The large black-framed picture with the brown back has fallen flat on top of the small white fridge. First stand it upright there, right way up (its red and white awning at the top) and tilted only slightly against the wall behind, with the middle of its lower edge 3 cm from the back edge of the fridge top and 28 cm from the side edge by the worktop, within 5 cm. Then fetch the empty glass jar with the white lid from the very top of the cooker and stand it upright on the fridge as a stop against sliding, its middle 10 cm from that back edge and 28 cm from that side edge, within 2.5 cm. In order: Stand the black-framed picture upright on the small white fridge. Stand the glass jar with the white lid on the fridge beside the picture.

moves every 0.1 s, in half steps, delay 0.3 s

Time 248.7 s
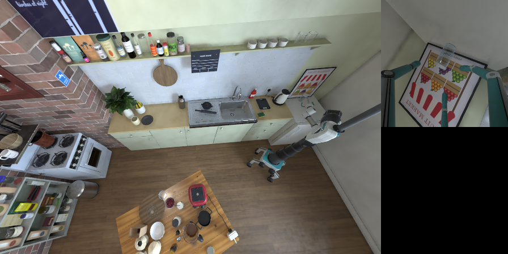C560 R928885579537531588408500539108t500422699i545526699m456526700e902867425

hold
hold
hold
hold
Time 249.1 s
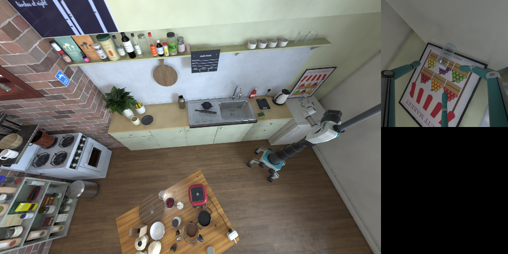C560 R928885579537531588408500539108t500422699i545526699m456526700e902867425

done
